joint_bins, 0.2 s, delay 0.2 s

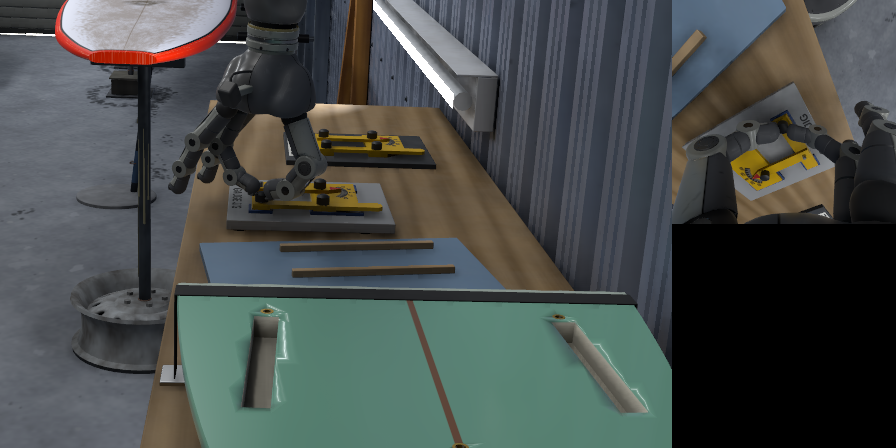R joints -43 53 5 98 -11 34 -111, 427 417 37, -5 3 -100, -86 50 5, 8, tips 0 -18 158, 30 100 174, 0 14 160, -30 100 174. Torso joints 872. Camera 467 -882 414, 4 95 -30, 100 -3 5

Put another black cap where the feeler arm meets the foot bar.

128 127 128 128 128 129 128 20 128 125 128 128 128 128 128 132 129 128 128 128 128
